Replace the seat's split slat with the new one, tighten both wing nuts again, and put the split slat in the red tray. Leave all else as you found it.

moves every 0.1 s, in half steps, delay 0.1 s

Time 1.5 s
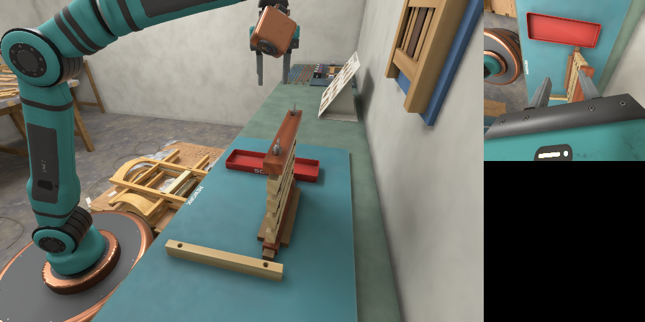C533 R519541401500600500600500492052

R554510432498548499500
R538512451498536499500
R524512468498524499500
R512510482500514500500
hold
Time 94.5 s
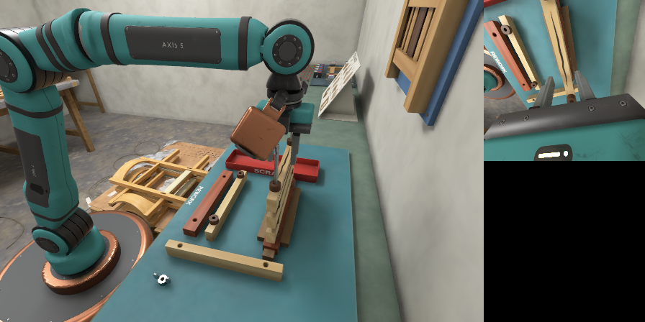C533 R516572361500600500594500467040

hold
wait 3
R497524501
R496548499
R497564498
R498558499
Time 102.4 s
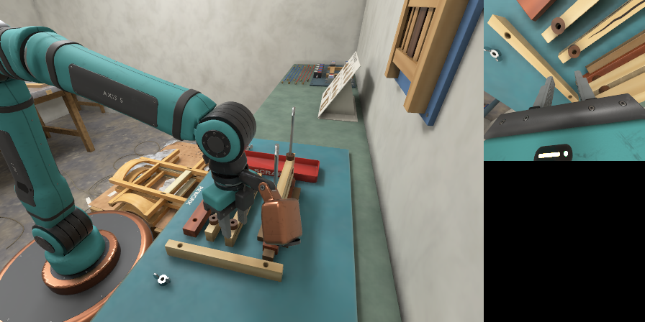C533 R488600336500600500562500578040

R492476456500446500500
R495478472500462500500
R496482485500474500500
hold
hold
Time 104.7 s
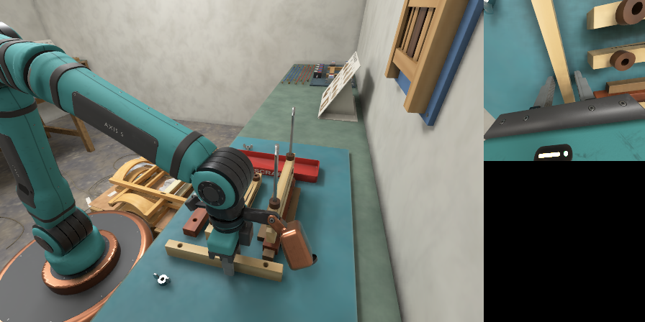C533 R486617328500600500528500596019

hold
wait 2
R499468502500510500500
R498434506500520500500
R500396517501540498500
R501374530500554500500
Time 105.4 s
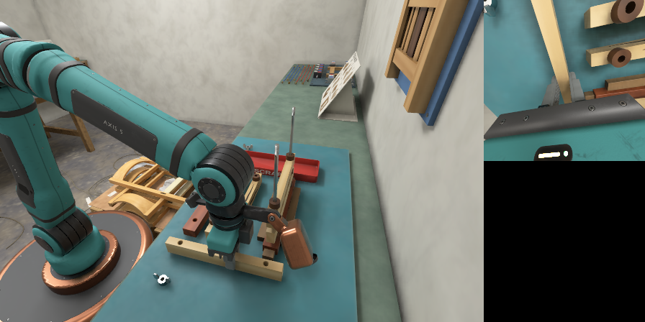C533 R486613328500600500532500595019

R506362538500566500500
R505358542500570500500
R507358543500572500500
R506358545500572500500
R507356546500572500500
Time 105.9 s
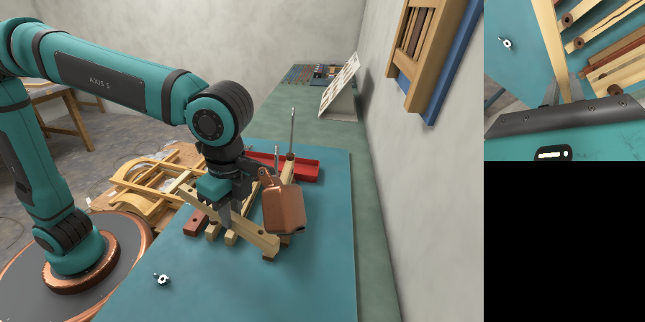C533 R488585336500600500572500570019

R512358547500572500500
R521362551502572501500
R536370554502574501500
R553382561502572501500
R570394565500572500500
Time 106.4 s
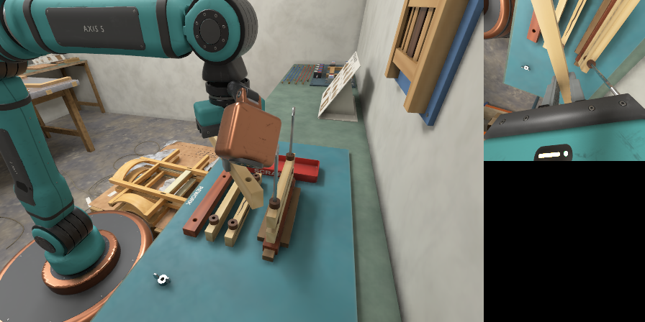C533 R491560344500600500595500531019

R582416564500568500500
R590438559500564500500
R588460553502556501500
R577474543503546499500
R559486534503536499500
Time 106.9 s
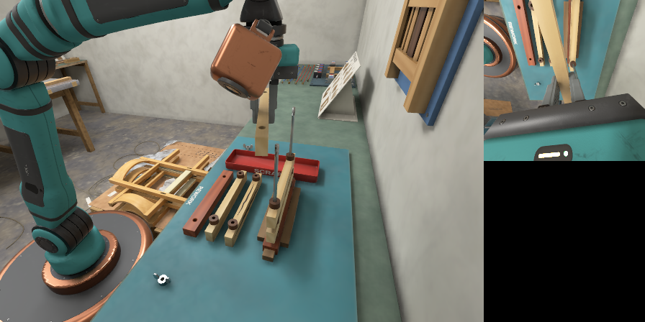C533 R509544357500600499598500482019

R542492524501526498500
R526494515
R513496509500508500500
hold
hold
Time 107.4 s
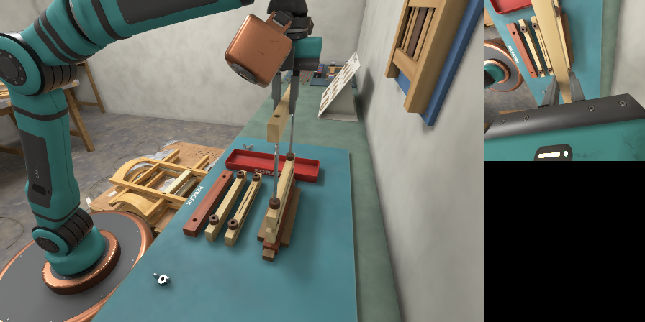C533 R516543361500600500595500468019

R498498499
hold
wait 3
R498508499
R497518501
R497524501
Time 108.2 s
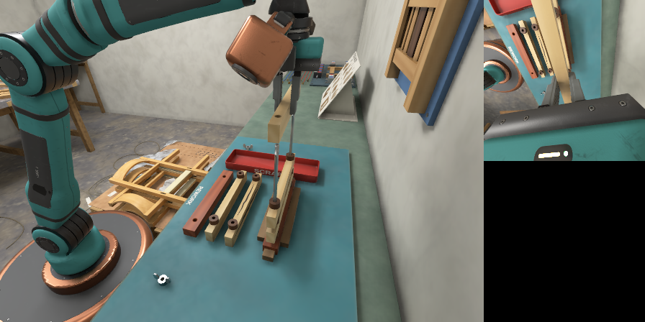C533 R517544361500600500594500467019

R496524499
R496526499
R497528498
R497520501
hold
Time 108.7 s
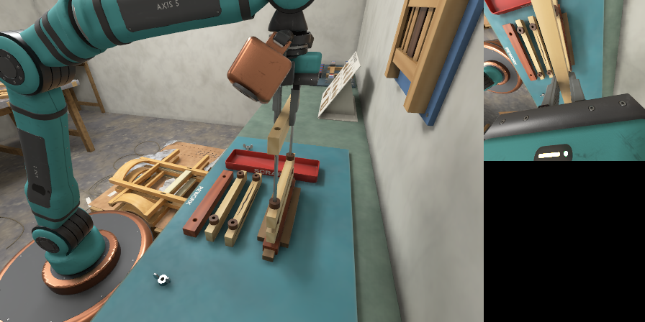C533 R516550361500600500594500467019

hold
hold
hold
R498522499
R498550499
R498578499
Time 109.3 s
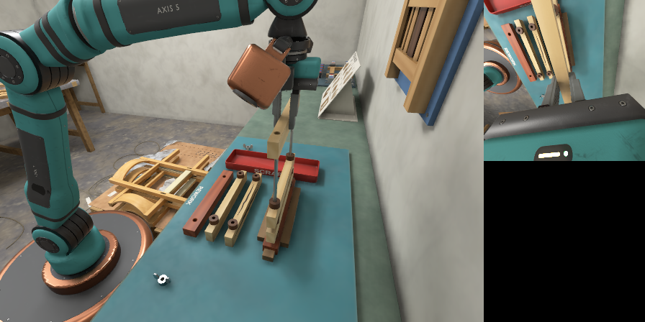C533 R516552361500600500594500467019

R497592498
R496596499
R496598499
R497594501
R497588501
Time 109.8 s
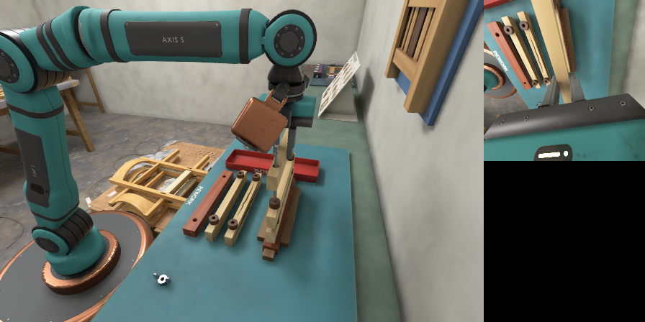C533 R516571361500600500594500467019

R497570501
R498550499
R497528498
hold
hold
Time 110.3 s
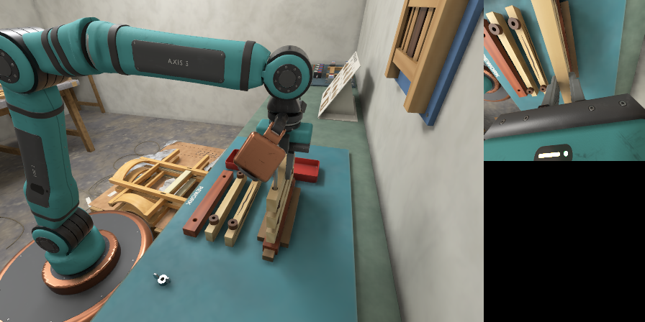C533 R516583361500600500594500467019

hold
R497498501500500500516
hold
hold
hold
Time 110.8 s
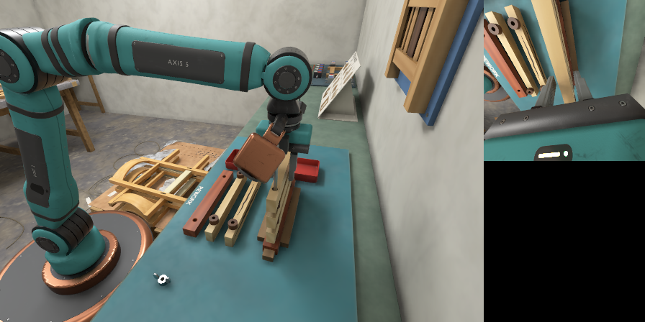C533 R516583361500600500594500467035

R498492499
R498468499
R496444499501500498500
R478438504505506496500
R454450510511510495500
R421476516517518492500
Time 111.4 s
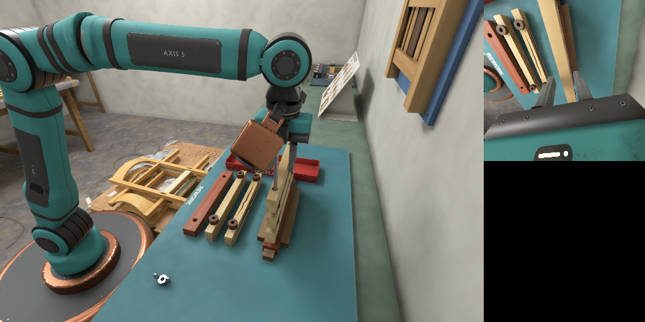C533 R514576362501600502594500465035

R394498520521522490500
R378520516525526488500
R372536507525526488507
R376552493525528488500
R386564482523526487500
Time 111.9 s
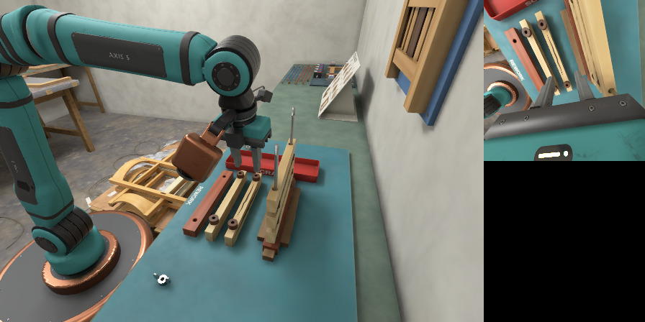C533 R494578364509598515587499451042

R404574470523526487500
R420578462522524486500
R441574459519522486500
R456566462515518489500
R470550470510514492500
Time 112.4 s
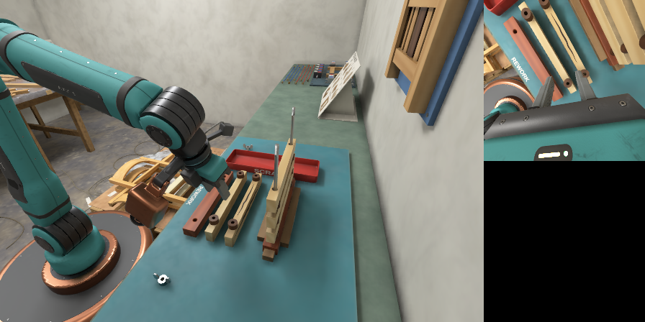C533 R478593358522593528578500437042

R480536476506510495500
R487522484
R491512492502504497500
hold
R498500499
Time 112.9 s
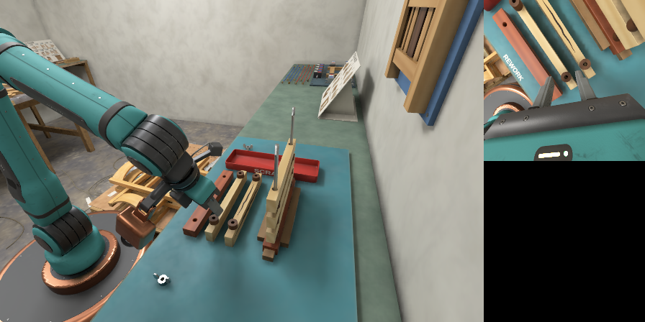C533 R474600354528591531574500433042

hold
hold
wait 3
R500520500
R500542500
R500556500
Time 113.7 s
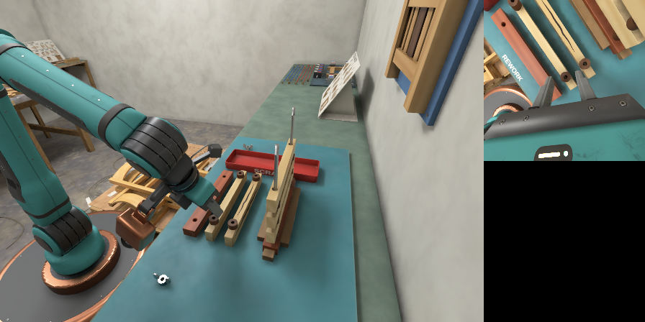C533 R474601354528591530574500433042

R497554501
R497536501
hold
hold
hold
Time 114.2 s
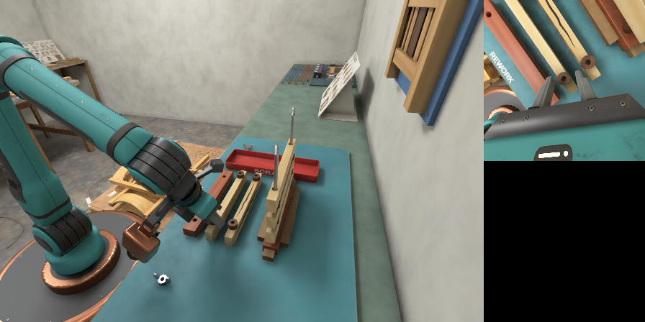C533 R474610354528591530574500433042

R499498502500500500460
R499498502500500500460
R499498502500500500460
hold
hold
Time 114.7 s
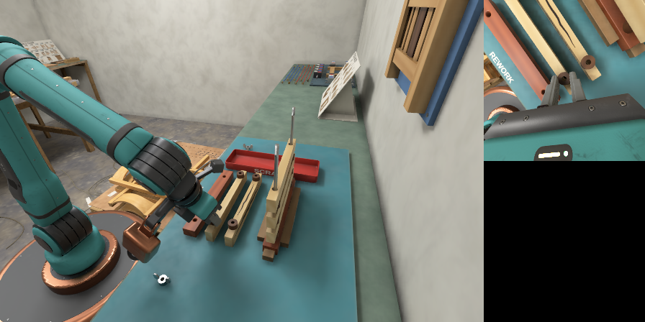C533 R474610354528591530574500433021

hold
R500470500
R504438498
R513402495
R526382491
R537374489
R542370485
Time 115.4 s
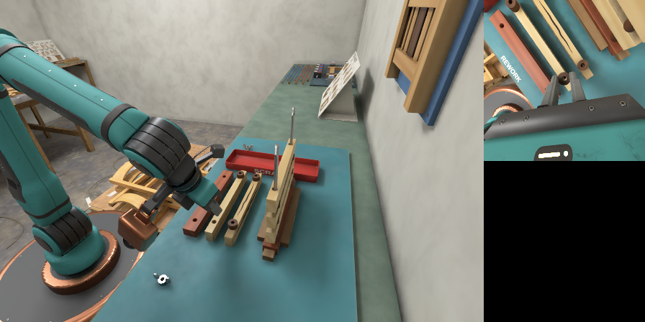C533 R477595353528591530574500433021

R543368486500500500500
R543368486
R543368486
R542370488
R541378489
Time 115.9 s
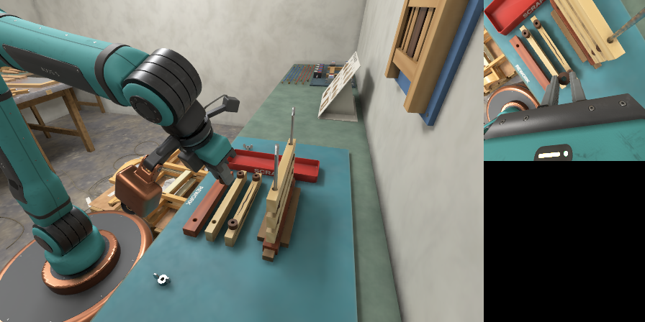C533 R486570350527592530574500433021

R538388494
R533406498
R528424502
R521446505
R514464507
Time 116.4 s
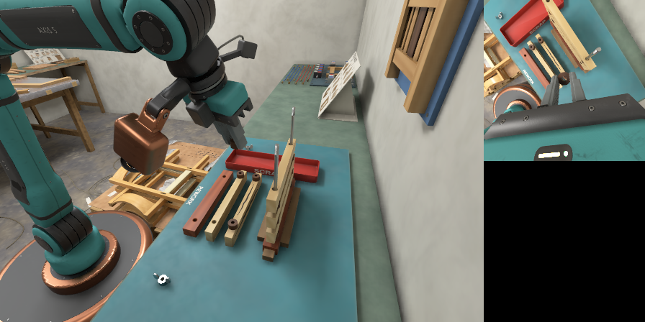C533 R492551349527591530574500433021

hold
R502490504
hold
hold
hold
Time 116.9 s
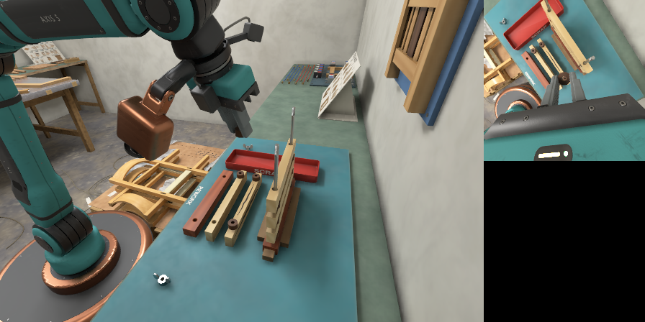C533 R494547349527591530574500433021

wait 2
R519500494
R542502485
R562504480
R569504477
R562502480
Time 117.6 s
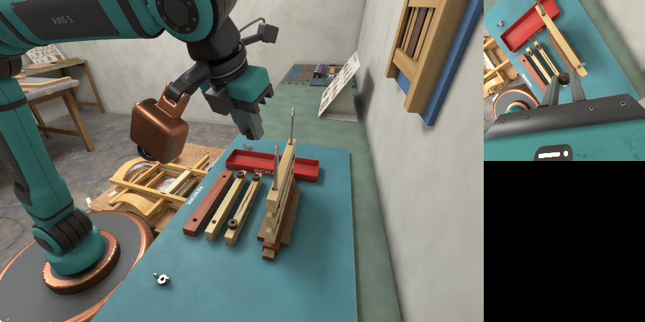C533 R502548347527591530574500433021

R551500482
R537500489
R523500491
R512502496
R504504498
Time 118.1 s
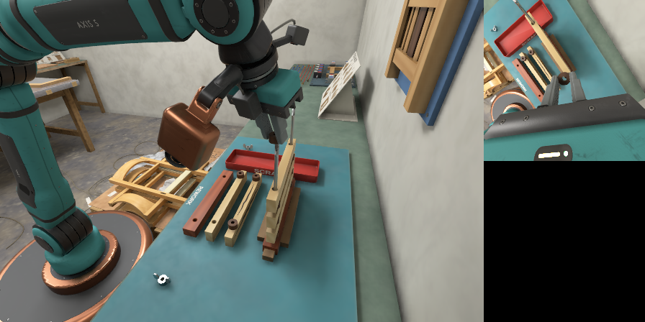C533 R510549344527591530574500433021

R500512500
R499516502
R497514501
hold
hold
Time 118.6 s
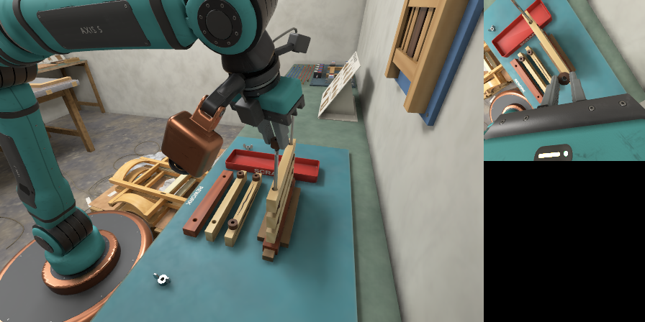C533 R510551344527591530574500433021

hold
R499524502
R499552502
R499580502
R497592501
R497594501
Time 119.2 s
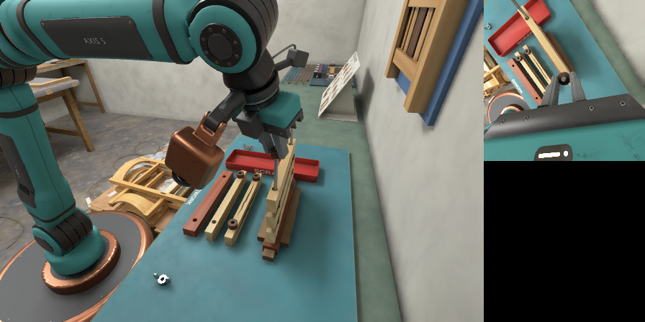C533 R511560344527591530574500433021

R497588501
R497572501
R497552501
R497530501
hold
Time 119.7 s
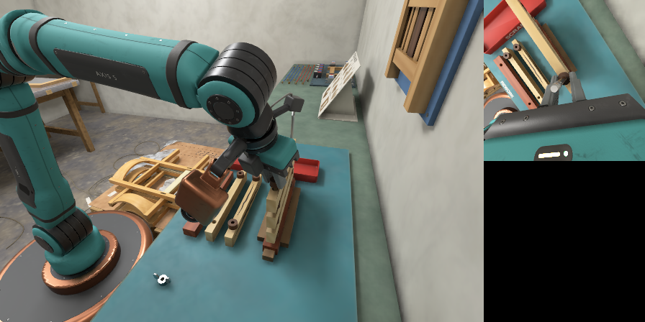C533 R510575344527591530574500433021

hold
hold
R499498502500500500517
hold
hold
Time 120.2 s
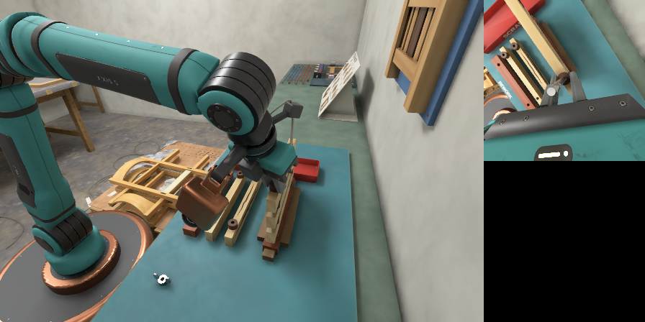C533 R510576344528591530574500433033

hold
R495494497
R480480479
R463466465
R451462469
R445470492
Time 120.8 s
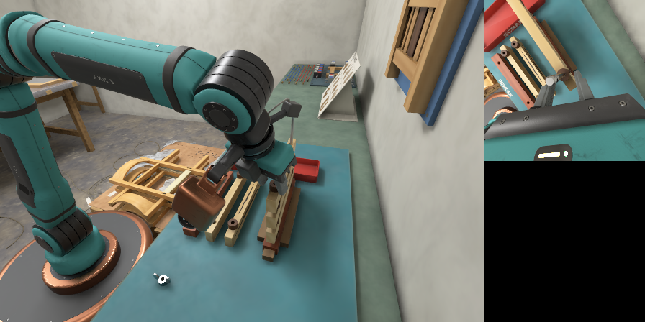C533 R507574341528591530574500433038

R441490537
R438508579
R440524612
R446538628500500500504
R457548633
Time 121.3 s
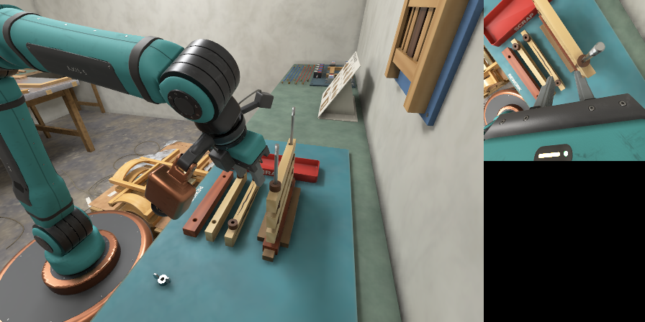C533 R496574351528591530574500432038

R468558635
R476564634
R483568634
R489570629
R494570625
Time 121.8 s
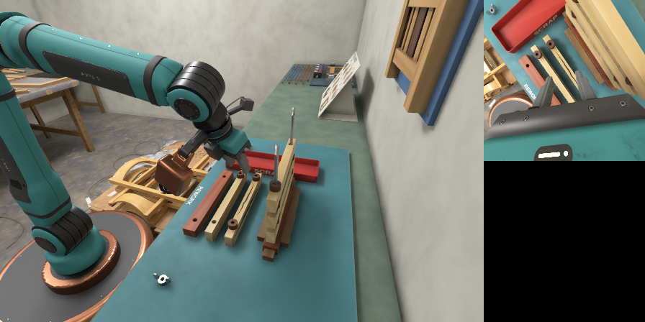C533 R491584375528591530574500432042

R496562611
R497554597
R498542574
R497530554
R497518532
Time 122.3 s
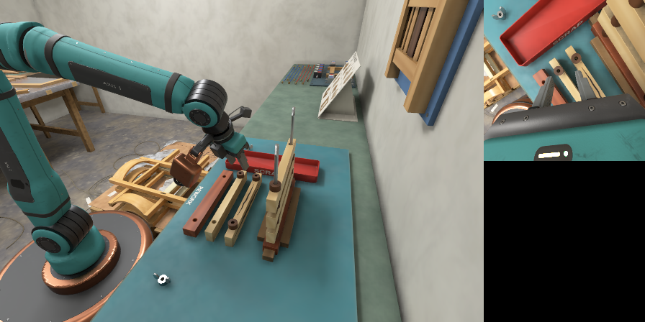C533 R491598398528591530574500432042

R496508519
R497502508
hold
hold
hold
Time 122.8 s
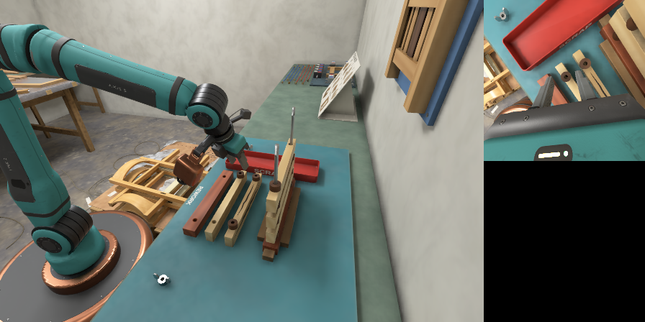C533 R491600401528591530574500433042

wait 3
R500520500
R500542500
R500556500
R500552500
R498536499
hold
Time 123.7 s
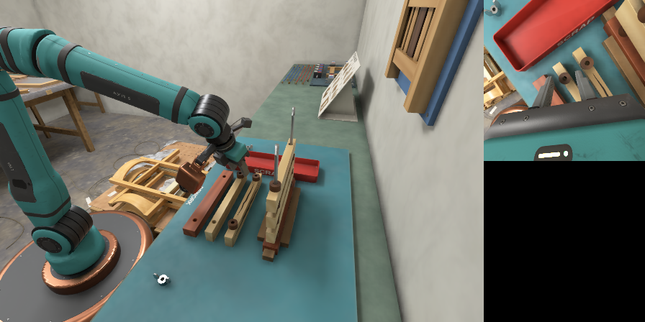C533 R491608401528591530574500433042

hold
hold
R497498501500500500460
R497498501500500500460
R497498501500500500461
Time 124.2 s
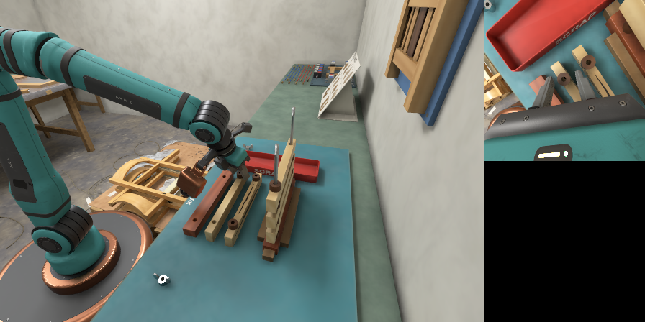C533 R491610401528591530574500433027

hold
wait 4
R500468500
R504438498
R515402493
R527382489
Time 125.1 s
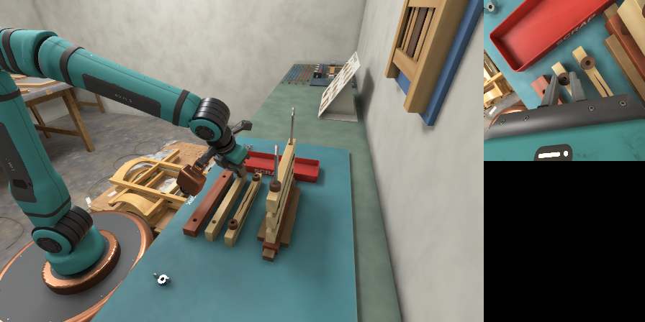C533 R492605401528591530574500433021

R536372486500500500500
R540368484
R542368485
R542368485
R543368486
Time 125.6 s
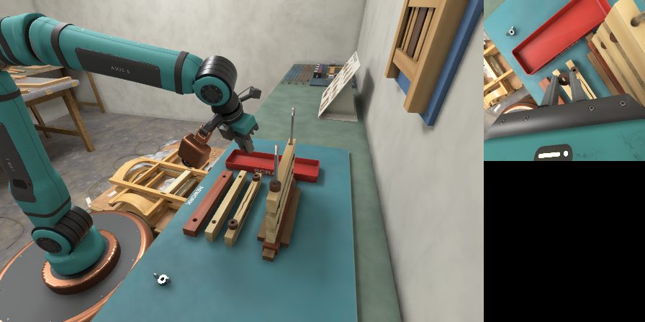C533 R499580398527591530574500433021

R543370486
R541378489
R537390492
R531406497
R526422501
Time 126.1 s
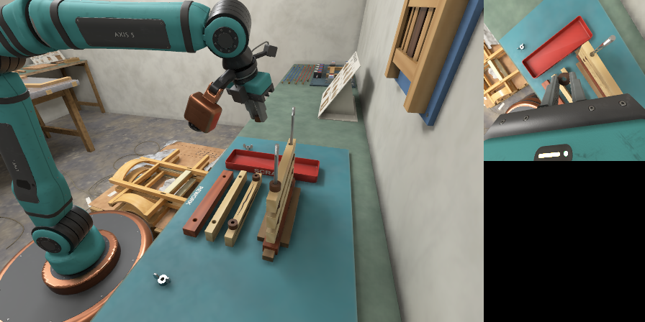C533 R507556396527592530574500433021

R519446504
R513464506
R507480505
hold
hold
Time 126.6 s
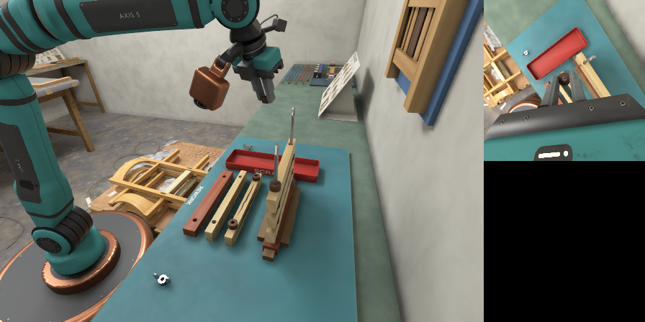C533 R511547397527591530574500433021

hold
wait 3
R520498492
R542500485
R562502477
R567504476
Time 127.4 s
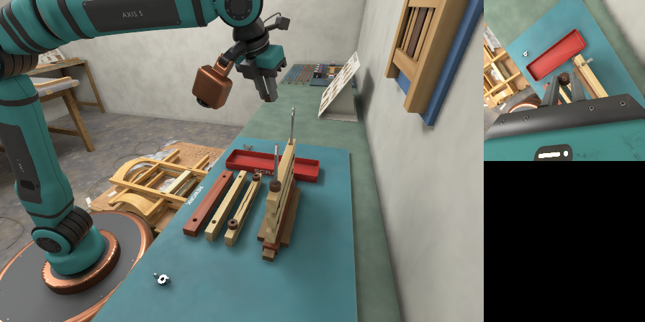C533 R514547396527591530574500433021

R561502479
R551500482
R536500486
R524500490
R512502493
